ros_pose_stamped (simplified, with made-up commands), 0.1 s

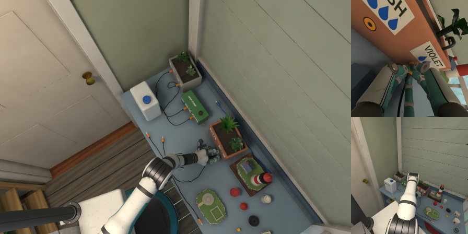R 679 260 46, 90 -8 -43, -9 -100 1, 9, tips 0 -10 145, 13 -2 146, 6 11 147, -10 10 146, -11 -5 147. Base. Camera 418 92 1474, 7 32 -95, 95 -32 -4
pose: {position: {x: 0.6786, y: 0.2600, z: 0.0464}, orientation: {x: 0.846, y: -0.034, z: 0.531, w: 0.027}}
gripper: {position: 0.0086}
thumb: {thumb_x: 0.0000, thumb_y: -0.0104, thumb_z: 0.1452}
index: {index_x: 0.0130, index_y: -0.0024, index_z: 0.1458}
middle: {middle_x: 0.0057, middle_y: 0.0112, middle_z: 0.1469}
ring: {ring_x: -0.0096, ring_y: 0.0100, ring_z: 0.1463}
little: {little_x: -0.0114, little_y: -0.0049, little_z: 0.1468}
base: {forward: 0.0000, left: 0.0000, turn_left: 0.000}

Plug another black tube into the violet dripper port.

pose: {position: {x: 0.6855, y: 0.2598, z: 0.0434}, orientation: {x: 0.852, y: -0.080, z: 0.516, w: -0.047}}
gripper: {position: 0.0125}
thumb: {thumb_x: 0.0000, thumb_y: 0.0083, thumb_z: 0.1326}
index: {index_x: -0.0152, index_y: 0.0054, index_z: 0.1255}
middle: {middle_x: -0.0110, middle_y: -0.0149, middle_z: 0.1237}
ring: {ring_x: 0.0095, ring_y: -0.0131, ring_z: 0.1249}
little: {little_x: 0.0179, little_y: 0.0060, little_z: 0.1239}
base: {forward: 0.0002, left: 0.0001, turn_left: 0.000}
